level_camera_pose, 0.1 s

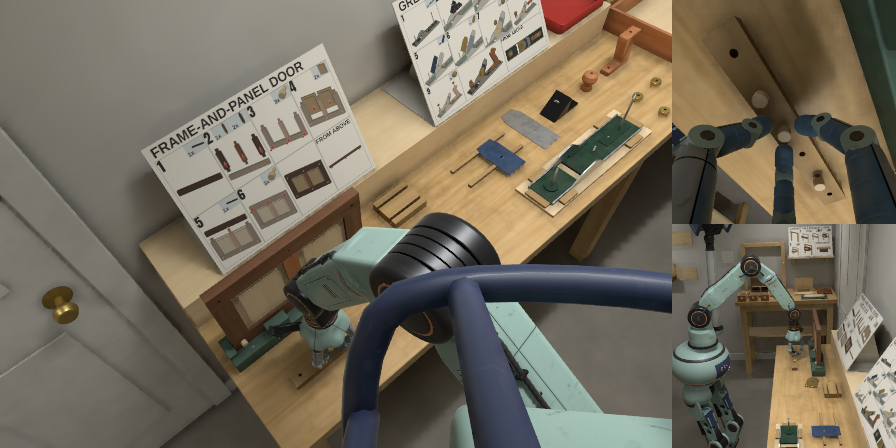R -110 1003 392, 0 100 0, 36 0 93, 24, tips 0 -20 147, 17 10 146, -17 10 146. Base. Camera 1890, -8 82 56, 100 10 0
R472751348500600500536500593024t500500500i500500500m500500500 B500500500

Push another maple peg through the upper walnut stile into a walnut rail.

R472751348500600500536500593016t500505500i496498500m503498500
